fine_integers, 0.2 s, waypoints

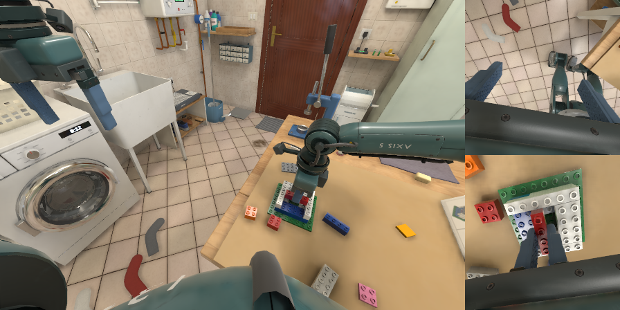R 431 -124 73, 0 0 -100, 96 -29 0, 14. L 333 328 336, 0 0 -100, 0 -100 0, 110. Base. Camera 112 14 489, 74 12 -66, 16 -99 0
43105,-12374,7325,25269,18662,13,1448,33333,32829,33604,-31411,-20,-13,11000,0,0,0

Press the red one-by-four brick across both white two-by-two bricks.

43044,-12354,5956,25270,18661,15,49,33335,32827,33604,-31412,-20,-14,11000,-35,8,-3
